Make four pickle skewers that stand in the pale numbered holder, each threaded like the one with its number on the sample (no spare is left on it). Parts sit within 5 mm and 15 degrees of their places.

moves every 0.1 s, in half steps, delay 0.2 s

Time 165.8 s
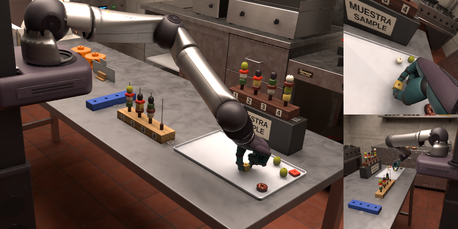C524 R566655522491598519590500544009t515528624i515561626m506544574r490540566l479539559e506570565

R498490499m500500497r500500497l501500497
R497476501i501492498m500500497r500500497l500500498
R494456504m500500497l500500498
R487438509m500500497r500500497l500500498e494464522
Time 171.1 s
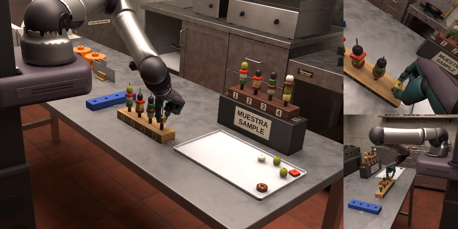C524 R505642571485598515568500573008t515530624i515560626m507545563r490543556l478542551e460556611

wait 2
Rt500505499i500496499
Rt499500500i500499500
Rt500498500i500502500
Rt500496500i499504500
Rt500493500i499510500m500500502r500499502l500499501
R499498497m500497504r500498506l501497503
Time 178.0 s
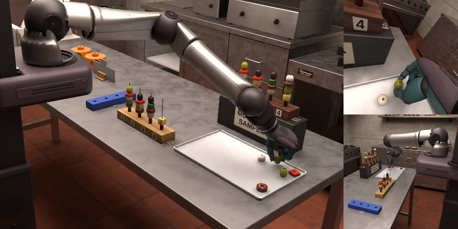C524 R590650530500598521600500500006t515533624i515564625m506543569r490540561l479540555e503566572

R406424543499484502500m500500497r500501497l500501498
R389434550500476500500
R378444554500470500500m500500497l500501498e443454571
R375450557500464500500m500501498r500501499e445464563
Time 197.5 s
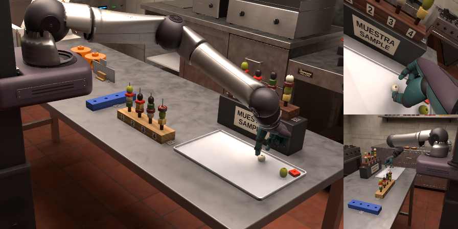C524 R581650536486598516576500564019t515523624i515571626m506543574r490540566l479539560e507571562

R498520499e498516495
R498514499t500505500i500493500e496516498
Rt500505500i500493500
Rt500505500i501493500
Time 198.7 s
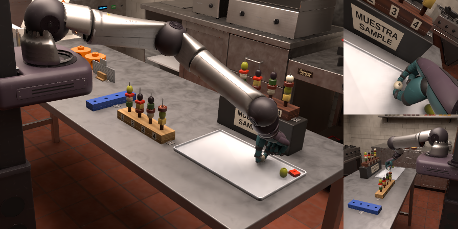C524 R581655535486598516576500564008t515529624i515561625m506544571r490540562l479539556e507573561

R459428518m500500497r500501497l500500498e482458553
R434428529e471454573
R408432542m500500497r500501498l500501498e456454592
R389438550e442458603
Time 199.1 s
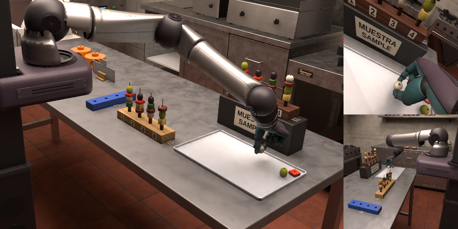C524 R577645537487598516577500564008t515529624i515561625m506544567r490540559l479540553e505566568

R378442556m500500497r500501498e432460605
R371446555
R370448557m500501498r499501499l500501499
R369450556e415458589
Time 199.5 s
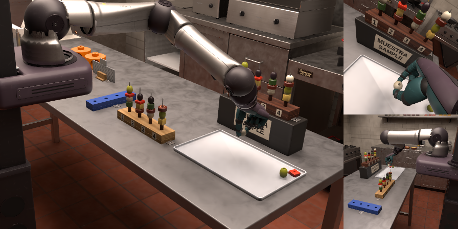C524 R560635545487598516577499564008t515529624i515561625m506544564r490541557l479541552e495559585

R368452558e411460585
R368454558r500502499e405460578
R369454556e398458574
R369458556e389462570
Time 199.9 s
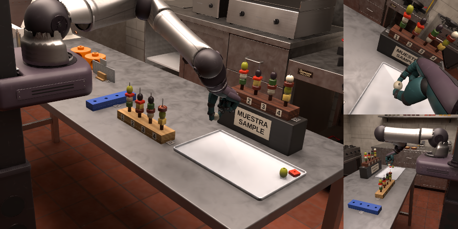C524 R540627554487598516577499564009t515529624i515561625m506545563r490542556l478542551e482552598

R374462554e385464564
R379466552e385464553
R394478544e398470541
R411486536e408478533
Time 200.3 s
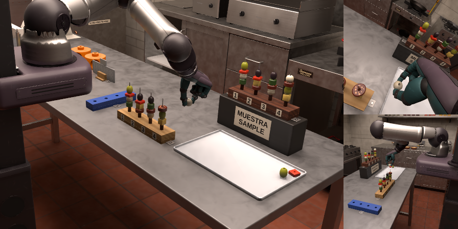C524 R520621564487598516577499564009t515529624i515561625m506545562r490543556l478542551e464546609

R436496525
R458500516
R476502509
hold
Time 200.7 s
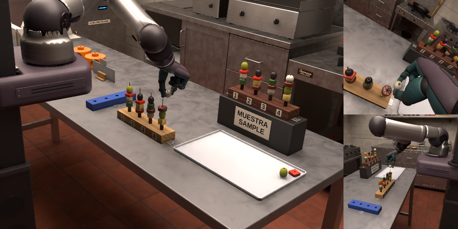C524 R506619570487598516577500564009t515529624i515561625m506545562r490543556l478542551e452544613

hold
hold
hold
hold
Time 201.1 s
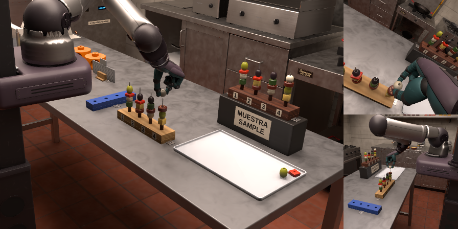C524 R504619571487598516576500564009t515529624i515561625m506545562r490543556l478542551e450543614

hold
R500498496
R501500494
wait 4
R501500498
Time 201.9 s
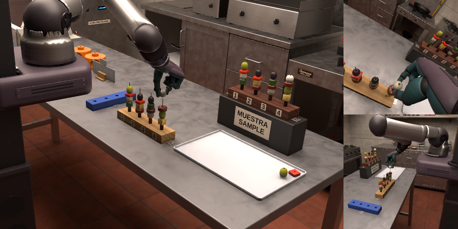C524 R504619571487598516576500564009t515529624i515561625m506545562r490543556l478542551e451543613

R503504499
R503508499
R501514498
R499518497
R499522497
R499530497
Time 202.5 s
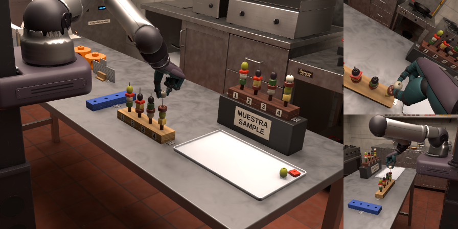C524 R504621571486598516576500564009t515529624i515561625m506545562r490543556l478542551e451544613

R500534496
R500532496
R500524496
R499514497
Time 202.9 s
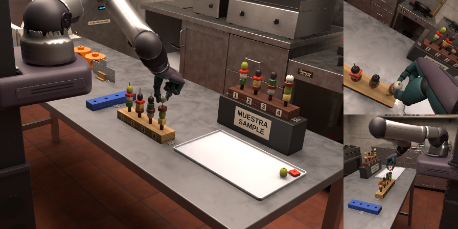C524 R504626571486598516576500565009t515529624i515561625m506545562r490543556l478542551e453547613

hold
R499502497
hold
hold
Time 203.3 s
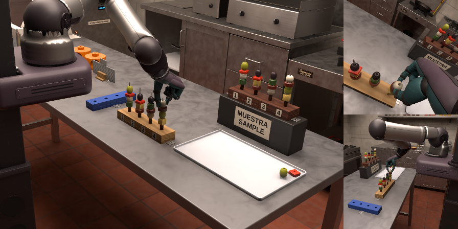C524 R504628571487598516576500564009t515529624i515561625m506545562r490543556l478542551e453548613

Rt500505499i501496499
R502496496t499500500i500499500
R504494491t500498500i500502500e504508500
R512488483t500496500i499504500
R520478470t500494500i499508500m500500502r500499502l500499501
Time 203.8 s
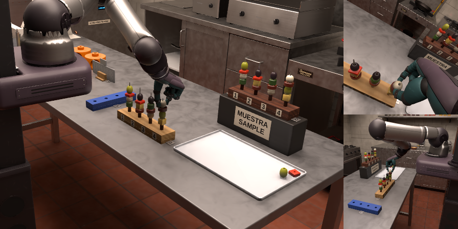C524 R505628571487598516576500564010t515528624i515562626m506545562r490543556l478542551e454548613

R529464456t500498500i500504500
R523444445t500488500i500513500m500499507r500498506l501498505
R512428435t500491500m500497506r500499503l501499504e558456469
R500420428t500492500m500499508r500499506e562424456
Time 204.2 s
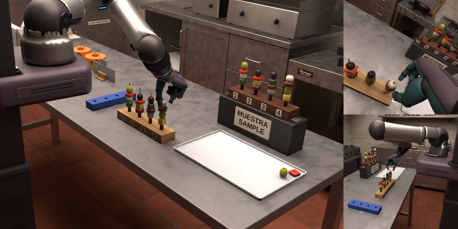C524 R508624566487598516576500564018t515524624i515569626m506545564r490542557l478541552e460548611

R493422424r500499505l500500502e563402445
R491434428e554394439
R492448435m500500502l500500502e545406441
R496462452m500500501r500500501e532436455
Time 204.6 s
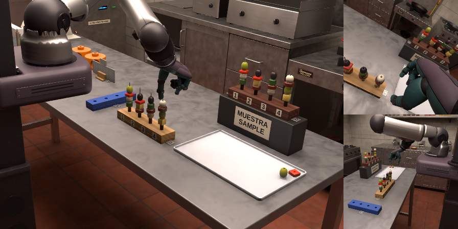C524 R508612555487598516577500564032t515514625i515579626m506543573r490540564l478540556e470534603

R498474466l500500502
R500484480
hold
Rl501500501
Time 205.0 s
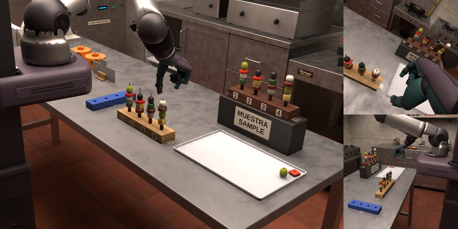C524 R508606548487598516577500564032t515514625i515579626m506543574r490540566l478540558e474526597

hold
hold
hold
hold
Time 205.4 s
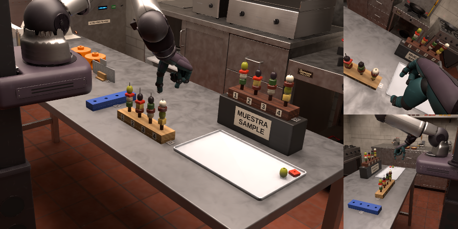C524 R508606547487598516576500564032t515514625i515579626m506543574r490540566l479539560e474526597

hold
hold
hold
hold
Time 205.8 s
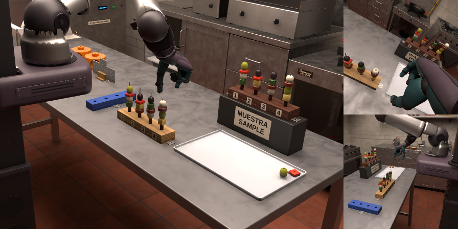C524 R508606547487598516576500564032t515514625i515579626m506543574r490540566l479539560e474526597

hold
hold
hold
hold
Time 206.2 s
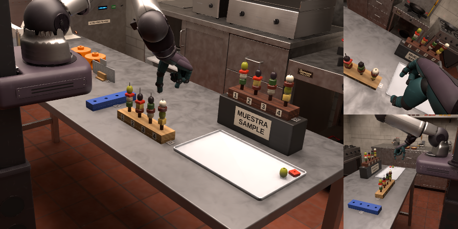C524 R508606547487598516576500564032t515514625i515579626m506543574r490540566l479539560e474526597

done
